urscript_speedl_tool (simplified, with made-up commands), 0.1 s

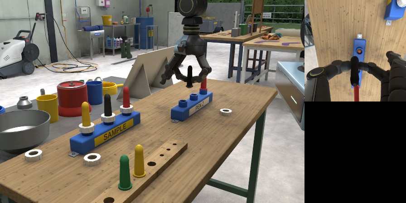R 140 280 1088, 0 100 -1, -85 0 53, 14, tips 0 -22 157, 30 97 176, 0 16 159, -30 108 170. Base. Camera 425, 0 31 95, 100 0 0

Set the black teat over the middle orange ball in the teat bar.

speedl(in_tool([-0.188, 0.044, 0.006, 0.00, 0.00, 0.00]), a=5)
rq_move(255)
set_thumb([0.000, 0.000, 0.000])
set_index([0.000, 0.000, 0.000])
set_middle([0.000, 0.000, 0.000])
set_ring([0.000, 0.000, 0.000])
set_base([0.000, 0.000, 0.00])
